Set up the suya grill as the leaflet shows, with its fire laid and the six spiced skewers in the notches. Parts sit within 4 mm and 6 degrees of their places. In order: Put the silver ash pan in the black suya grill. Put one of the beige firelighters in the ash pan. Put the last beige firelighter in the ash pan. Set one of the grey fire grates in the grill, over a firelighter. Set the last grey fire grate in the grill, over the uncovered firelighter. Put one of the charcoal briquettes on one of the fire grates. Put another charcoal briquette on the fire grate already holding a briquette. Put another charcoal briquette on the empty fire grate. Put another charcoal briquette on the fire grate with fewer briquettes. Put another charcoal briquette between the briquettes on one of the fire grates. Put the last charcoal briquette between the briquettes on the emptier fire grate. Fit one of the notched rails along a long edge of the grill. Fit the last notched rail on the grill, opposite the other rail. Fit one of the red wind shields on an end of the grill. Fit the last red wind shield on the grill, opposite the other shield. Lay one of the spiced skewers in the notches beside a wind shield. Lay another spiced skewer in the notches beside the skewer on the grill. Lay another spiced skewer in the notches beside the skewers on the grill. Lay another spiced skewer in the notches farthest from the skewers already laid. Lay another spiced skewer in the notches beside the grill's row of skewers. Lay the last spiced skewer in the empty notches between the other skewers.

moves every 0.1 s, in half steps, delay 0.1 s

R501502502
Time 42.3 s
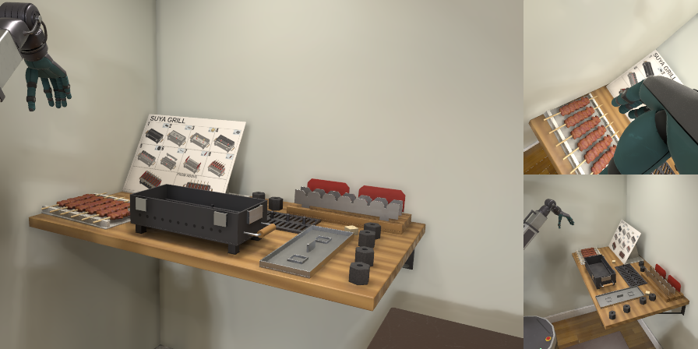C512 R359526567500600500506500600093t515490622i521603619m504605623r487605619l472601598e359491520

Rm500499500
Ri498500500m500485501r500493502l500498501
Ri496500500m500461494r500464501l501481507
Ri495500500m501443477r501442485l504457503
Rm502450466r503440464l509440482
Rm502472471r504463462l509453467
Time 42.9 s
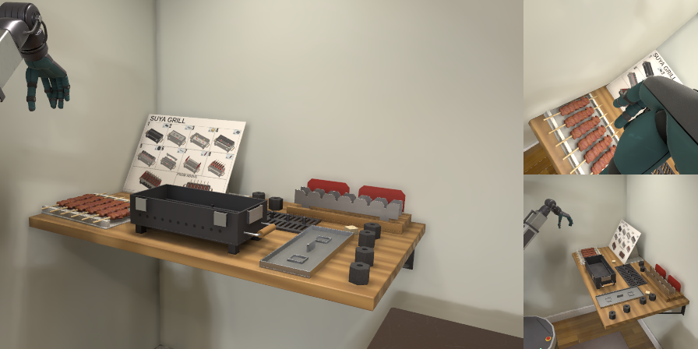C512 R359526568500600500506500600079t515490622i517603619m504565617r487569620l473580605e359491520

Rr503485473
Rm501497494l502495488
Rm500499498r500499495l502498494
R504498499t500504500i500497501r500500497
R513488497t500508500i499494502
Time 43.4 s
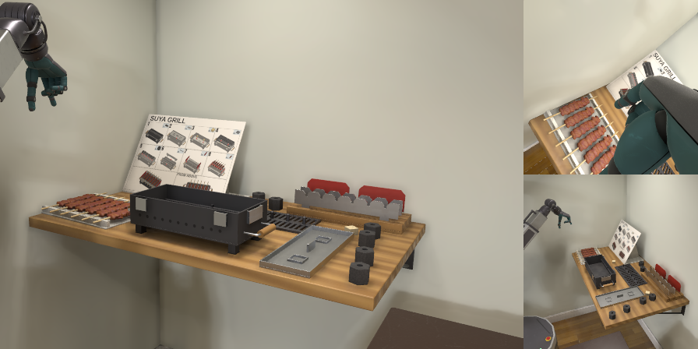C512 R359526568500600500506500600065t515490622i516603619m506537587r491532580l481533573e359491520

R536490494t500510500i499491503
R567502491500502500500t500510500i499490503
R589516487t500510500i500490502
R597526485500504500500t500505500i500499500
R600534482500506500500t501514500i501487502m500499498r500499498l501500499
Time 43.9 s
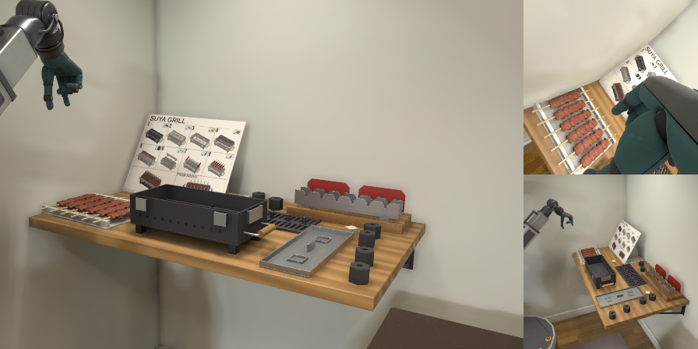C512 R372526565500600500507500600045t515503622i515591622m506537587r491532578l482532571e370491518

R603538483499508498500t500498500i500501500m500500499r500499500l500501500
R602538484499508498500t500499500i500498500
R600538485499508498500t499498500i499501500m500500501l500500501
R602538484500508497500
R599538484502508499500t500502499
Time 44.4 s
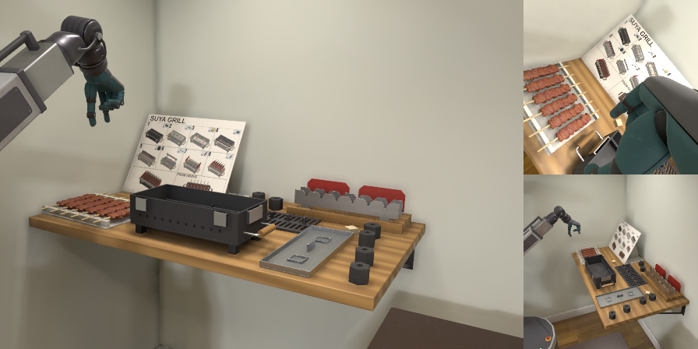C512 R400535560499600499514501599039t515508622i515586623m506536586r492531578l481533570e392499514

R599538484500508500500i500499500r500500499
R600538485499508498500t500501500
R600538485499508498500
R602538484500510497500
R602540484500510497500
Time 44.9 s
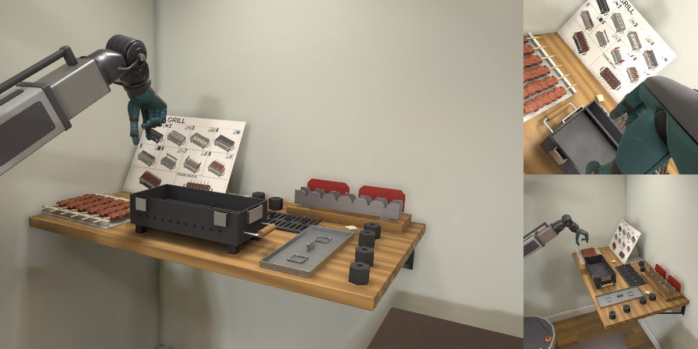C512 R428545556499600500521500598035t515510622i515585623m506536587r492531578l481532571e413507510

R599538484499508498500
R599538484499508498500
R602540484500508497500
R600538485500508497500
R600538485500508500500
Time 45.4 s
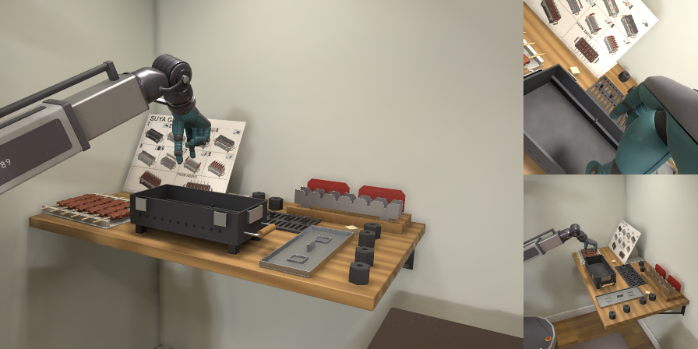C512 R456555551500600500528500596035t515510622i515585623m506536587r492531578l481532571e435515507

R599536484500508500500
R599536484500508497500
R597538485500508497500
R600538485499508498500
R600538485499510498500
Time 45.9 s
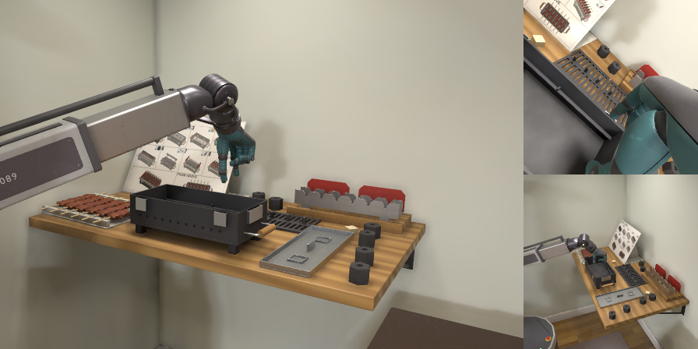C512 R483565546499600500535500594035t515510622i515585623m506536587r492531578l481532571e458522504

R600538485500510497500
R597540485500508497500
R599544484500508500500
R595546485500506500500
R591552487500506497500
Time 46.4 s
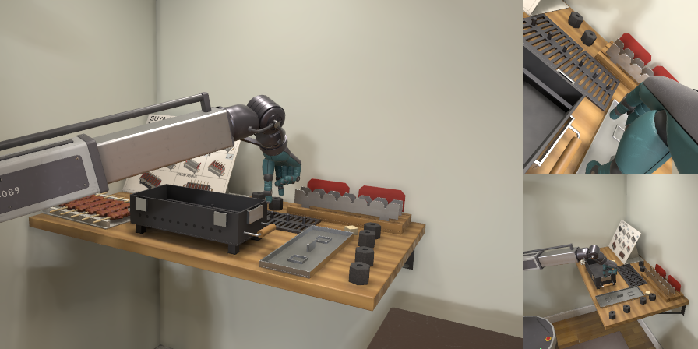C512 R511576541499600500542501591035t515510622i515585623m506536587r492531578l481532571e482531502

R583558489
R567566491500504497500
R545562493
R519546498
R503526500
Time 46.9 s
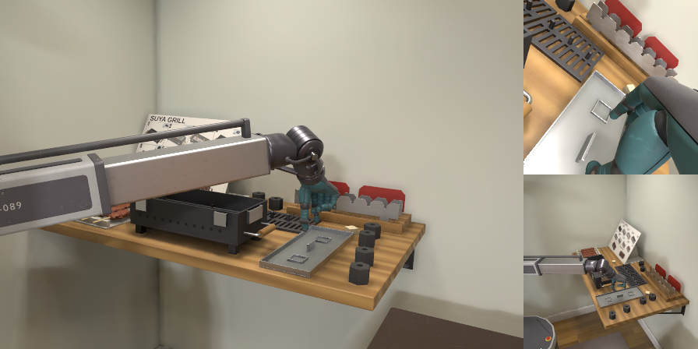C512 R531591538500600500546500589035t515510622i515585623m506536587r492531578l481532571e500544500

hold
hold
R498502501
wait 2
R500504503
hold
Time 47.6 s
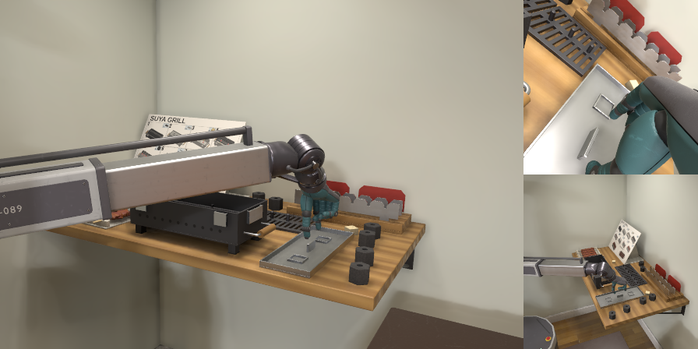C512 R532594537500600500546500589035t515510622i515585623m506536587r492531578l481532571e500547500

hold
R498504501
R496512501498500501500
R494522502
R495534504
R497538502
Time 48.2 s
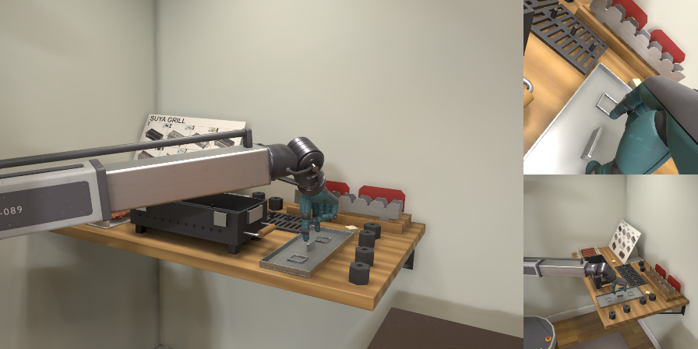C512 R531597538500600500546501589035t515510622i515585623m506536587r492531578l481532571e500549500

R498532501
R500524500
R500514500
hold
hold
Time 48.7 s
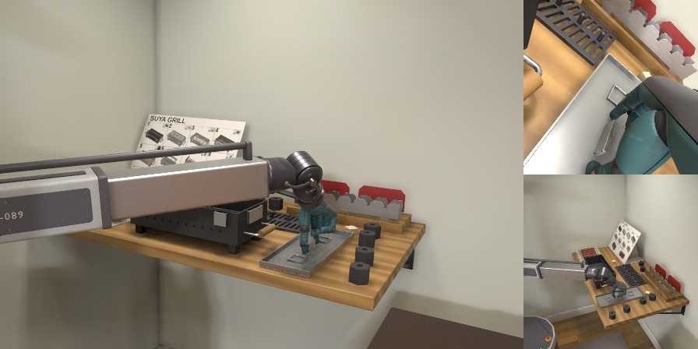C512 R531604538500600500546501589035t515510622i515585623m506536587r492531578l481532571e500555500

Rt500502500i500493500
Rt500503500i500492500
Rt500503500i500493500
Rt500503500i500494500
Ri500494500
Rt500503500i500500501
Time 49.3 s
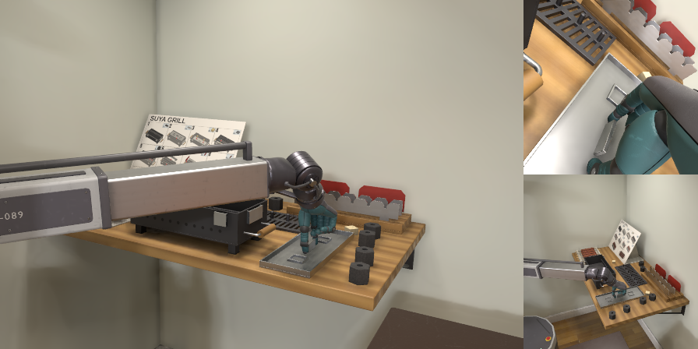C512 R531604538500600500546501589028t515513622i515577623m506536587r492531578l481532571e500555500

Rt500503500
Rt500504500
Rt500504500i500507500
Ri500507500
Rt500504500
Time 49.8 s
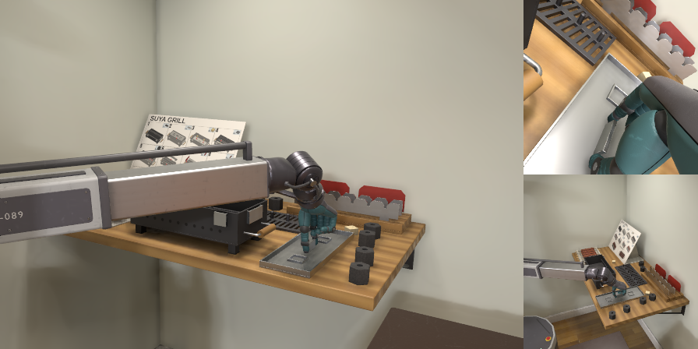C512 R531604538500600500546501589024t515518622i515579623m506536587r492531578l481532571e500555500

Rt500504500i500503500
Rt500501500i499500500
Rt500505498i500495500m500500498r500500498l501500499
Rt501510497i501489500m500498496r500499496l502499497
Rt501515496i501486500m500498496r500499496l502499496
Rt501512497i501489500m500498496r500499496l502499496
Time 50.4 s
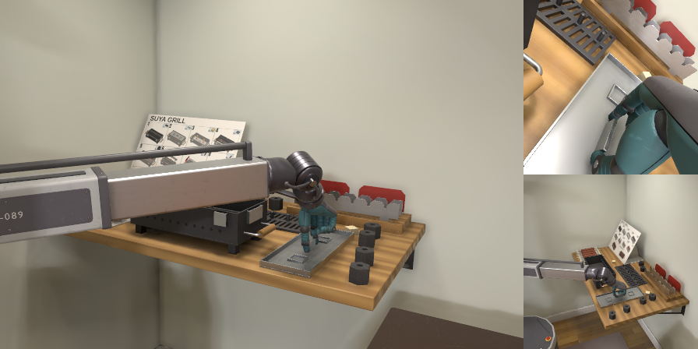C512 R531604538500600500546501589019t515523621i515579623m506536585r492531577l482532569e500555500

Rt501514497i501487499m500498496r500499496l502500496
Rm500499496r500499496l501500496
Rm500499496r500499496l501499496
Rm500499496r500499496l501499496
Rm500499496r500499496
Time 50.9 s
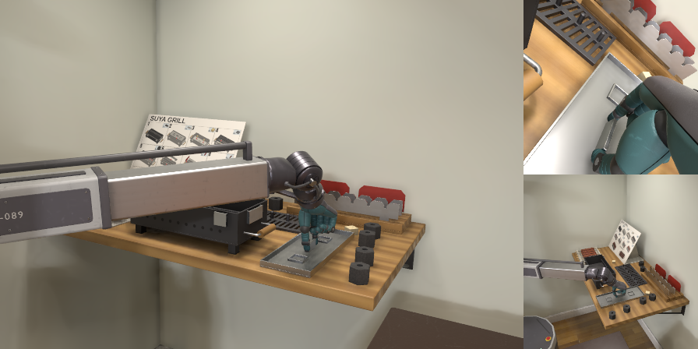C512 R531604538500600499546501589017t515523621i516578623m506533579r492529571l483530562e500555500

Rm501499496r500499496l500500498
R498500501m501499496r500500496
R498492501e500488500
R500480503m500500497r500500497l500501499e500476500
R501468502e500464500
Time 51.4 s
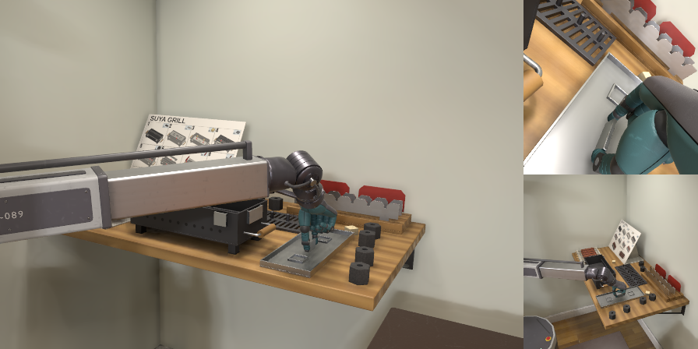C512 R531603538500600499546501589016t515524622i516578623m507531573r492528567l483530558e500554500

R500456500e499452498
R498448501m500501499r500501498l501501500e499444498
R498444501e500442500
R498446501e500444500
R500454500e499450498
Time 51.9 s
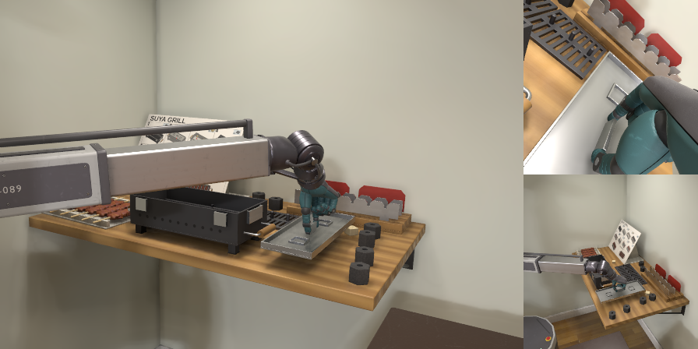C512 R531591538500600499546501589016t515524622i516578623m507532570r492529564l483531557e500542500

R500462500e500458500
R498462501e500458500
R498458501e500454500
R498456501e500452500
R500456500e500452497
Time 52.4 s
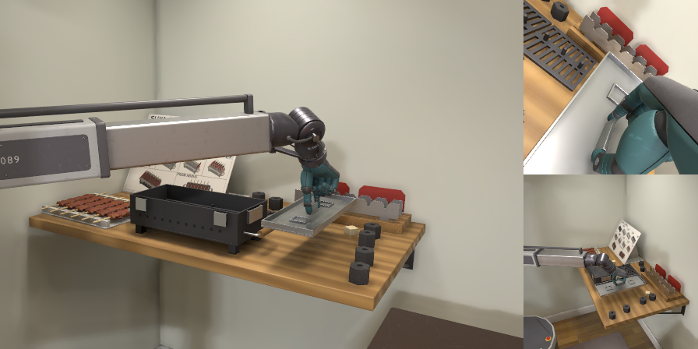C512 R531579538500600499546501589016t515524622i516578623m507532570r492529564l483531557e500530500

R500456500e498452501
R498458501e500454500
R498456501e499452498
R498458501e499454498
R497460500e499456498
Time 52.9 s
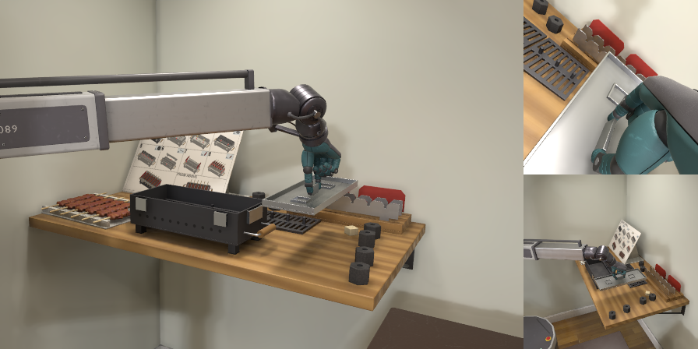C512 R531567538500600499546501589016t515524622i516578623m507532570r492529564l483531557e500518500

R498460501e500456500
R500456500e500452500
R500458500e500454500
R498466501e500462500
R498476501e500472500
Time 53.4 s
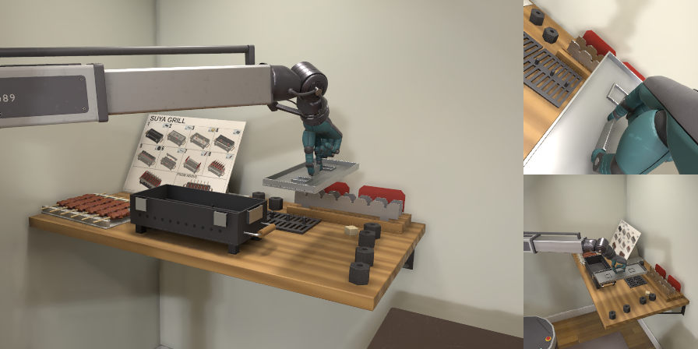C512 R531556538500600499546501589016t515524622i516578623m507532570r492529564l483531557e500507500

hold
hold
hold
hold
hold
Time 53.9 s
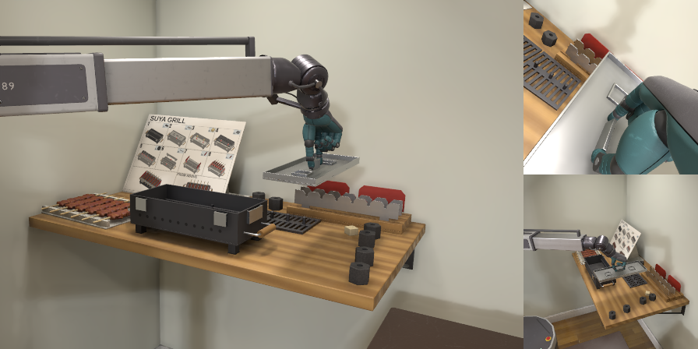C512 R531553538500600499546501589016t515524622i516578623m507532570r492529564l483531557e500504500

R492488503
R484480505500496500500
R466484511500490500500
R450492517500482500500
R444500519500474500500
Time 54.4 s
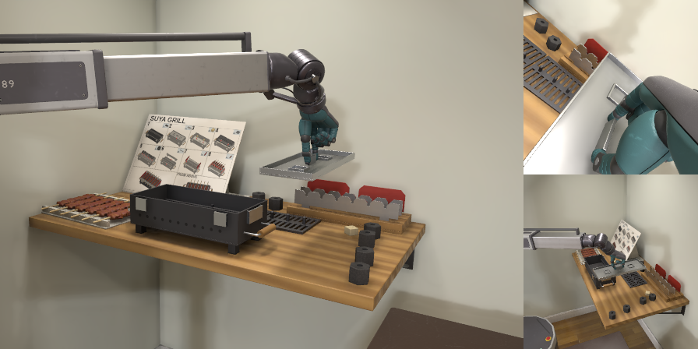C512 R527550539500600499543501591016t515524622i516578623m507532570r492529564l483531557e497502501

R445506517500468500500
R448508518500464500500
R448510518500464500500
R448512518501464502500
R447514516501464502500
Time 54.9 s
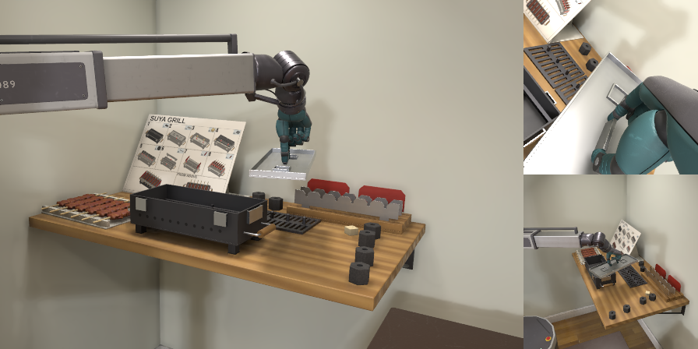C512 R513552544501600499514500599016t515524622i516578623m507532570r492529564l483531557e490503504

R448514515500464500500
R448514518500464500500
R446514519500464500500
R445516517502464499500
R445516517502464499500
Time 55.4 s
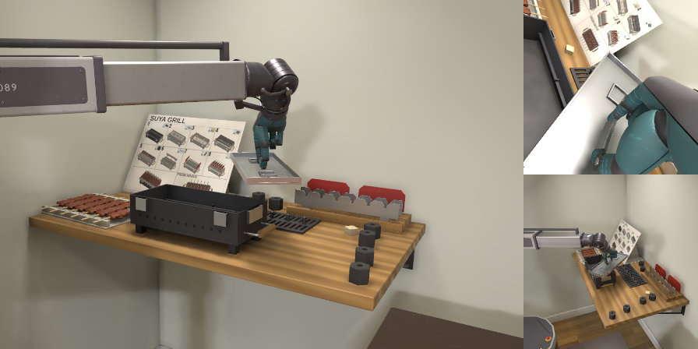C512 R498556549501600500479500598016t515524622i516578623m507532570r492529564l483531557e486507509

R445516517502464499500t502514496r499500498
R445514517502464499500
R448514518499466498500
R448514518499464498500
R450514517500464500500
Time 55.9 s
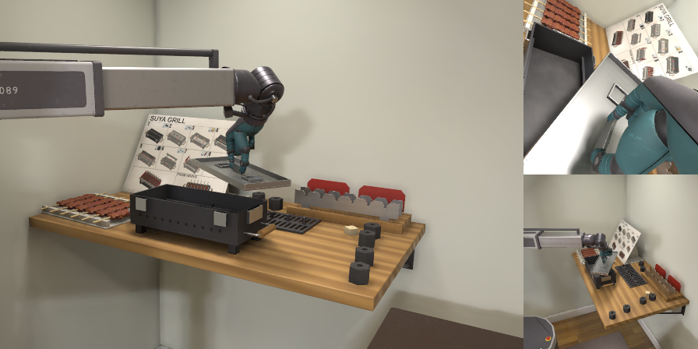C512 R483560553503600502448500585016t516524622i516578623m507532570r492529564l483531557e479510516

R450514517498466501500
R448516518498464501500
R450518517498464501500
R450522517498466501500
R448528518497468502500
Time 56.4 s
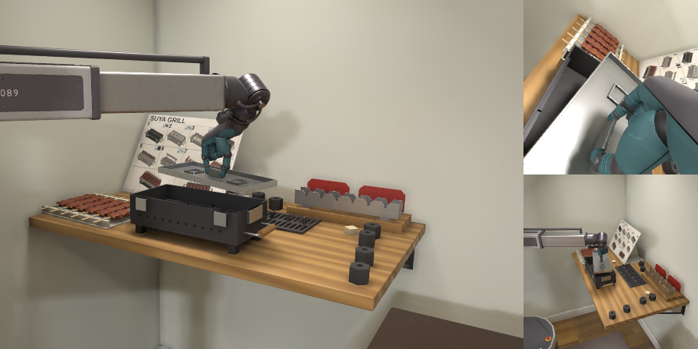C512 R469565558503600502422501563016t516524622i516578623m507532570r492529564l483531557e473514526

R451532518497474505500
R466532511498484504500
R484526505
R494514502498498501500
R498504501
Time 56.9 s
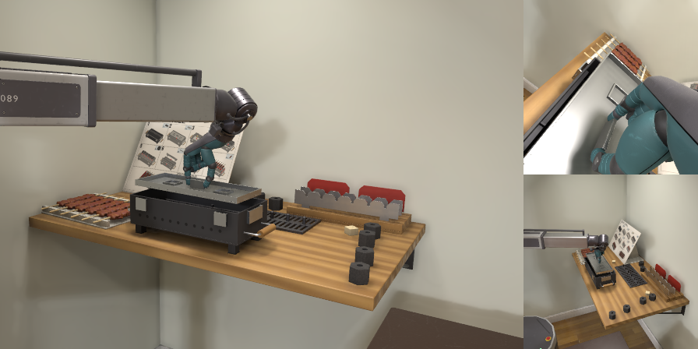C512 R459573561500600501411500546016t516524622i516578623m507532570r492529564l483531557e467521534

hold
hold
hold
R503508498502500499500
R505516496
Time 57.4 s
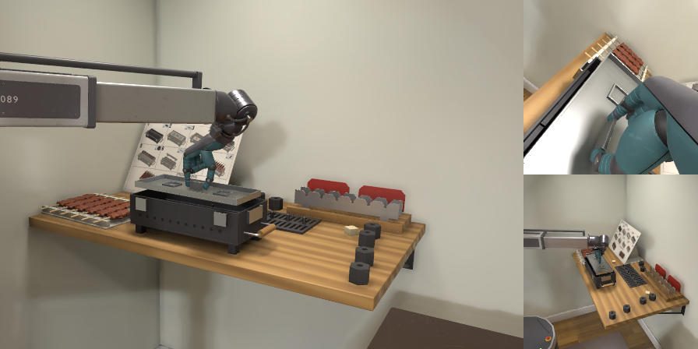C512 R458574561500600500411500545016t516524622i516578623m507532570r492529564l483531557e467522535

R503524498
R502530499499500498500
R500534500
R498532501
R500528500
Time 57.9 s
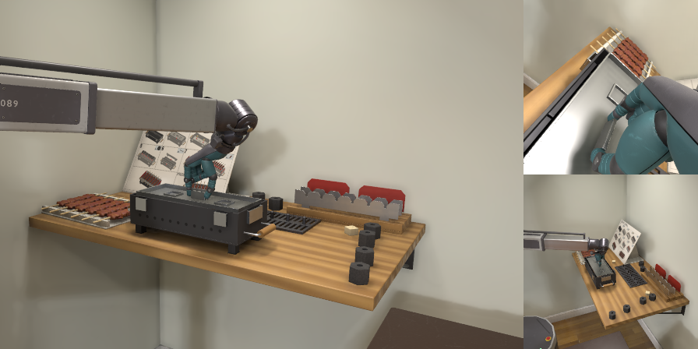C512 R459581561501600500411501545016t516524622i516578623m507532570r492529564l483531557e468528534

R500522500
hold
R498502501
hold
hold
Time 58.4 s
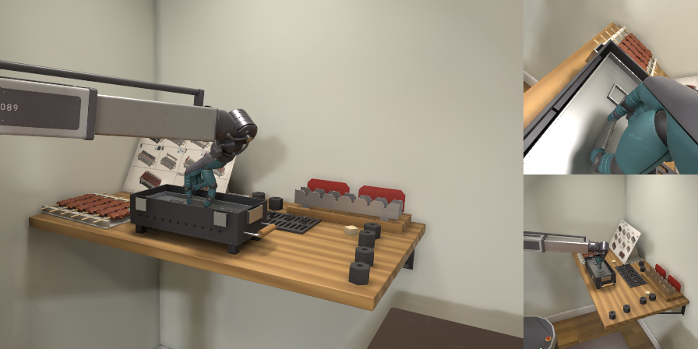C512 R459586561501600500411501545016t516524622i516578623m507532570r492529564l483531557e468532534

R500500500
R500504500t500514496
R500508500499498498500
R498508501
R498508501
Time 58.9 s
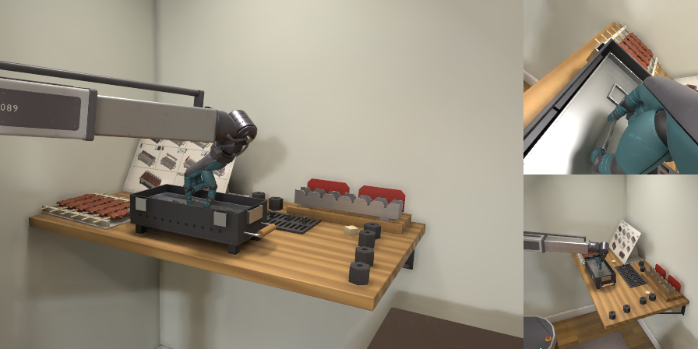C512 R459587561501600500411501545016t516524622i516578623m507532570r492529564l483531557e467533534

R500510500
R500510500
R498510501
R500500500
hold
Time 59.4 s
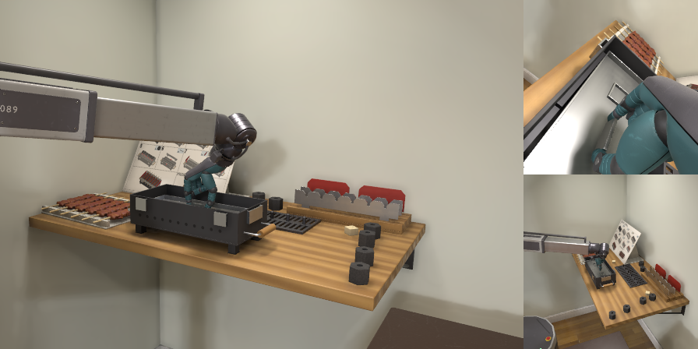C512 R459589561502600500410502545016t515524621i516578623m507532570r492529564l483531557e467535535

hold
R498500501
hold
hold
R500494500
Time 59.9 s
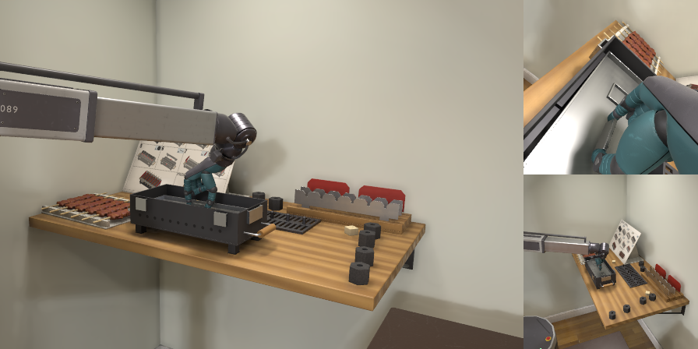C512 R459588561502600500410502545016t515524621i516578623m507532570r492529564l483531557e467534535

R500488500
R500486503496502501500
R500488503491502502500
R500492503
R500496500498500501500
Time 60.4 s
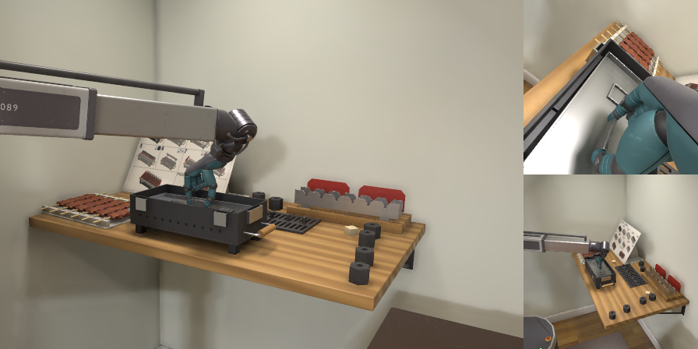C512 R459586561501600496411503545016t515524621i516578623m507532570r492529564l483531557e468532536

R500498500
hold
hold
R499504498502502499500
R499508498505504496500
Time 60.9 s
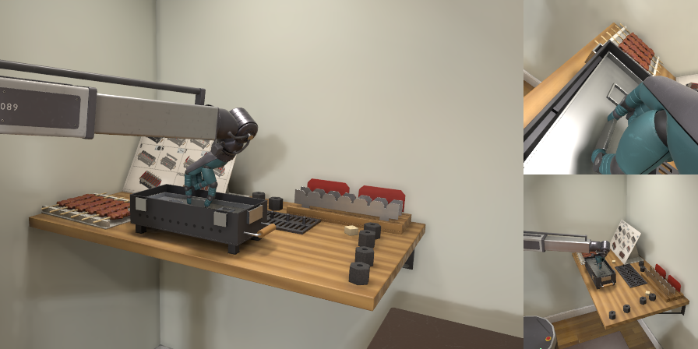C512 R459585561501600496411502545016t515524621i516578623m507532570r492529564l483531557e468532536

R499510498
R499510498504500499500
R500510500
R500510500500500500500
R500510500
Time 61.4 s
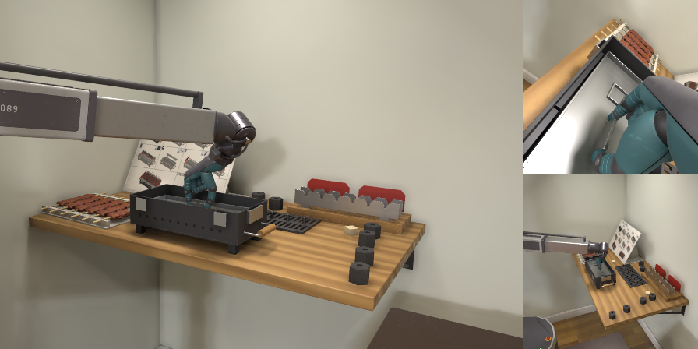C512 R459588560502600499412502547016t515524621i516578623m507532570r492529564l483531557e467534534

R500510500
R500510500
R500510500t503514496
R498510501
R498510501
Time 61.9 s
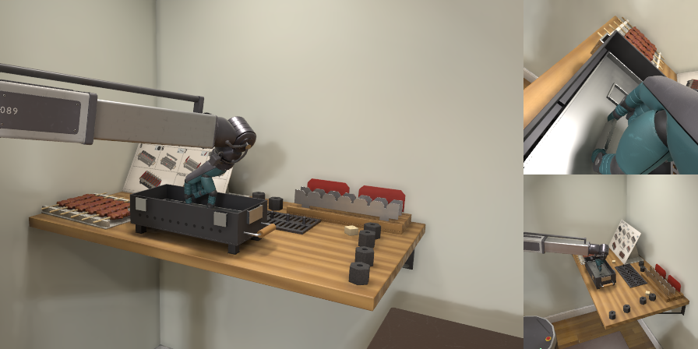C512 R459591560502600499412502547016t515524621i516578623m507532570r492529564l483531557e467536534

R500510500
R500510500
R500510500
R498510501
R498510501
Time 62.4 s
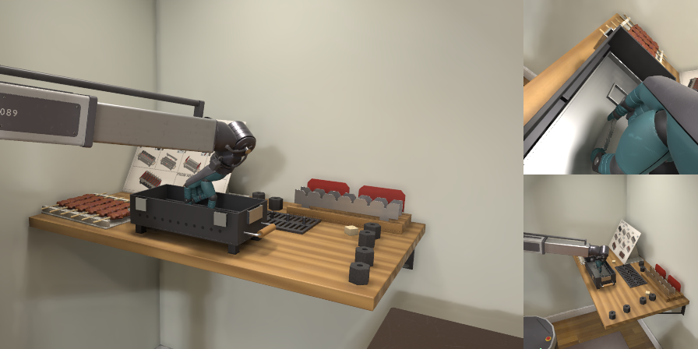C512 R460594560502600499412503547016t516524621i516578623m507532570r492529564l483531557e467539534

R500510500
R500508500
R500504500t500514496
R498502501
hold
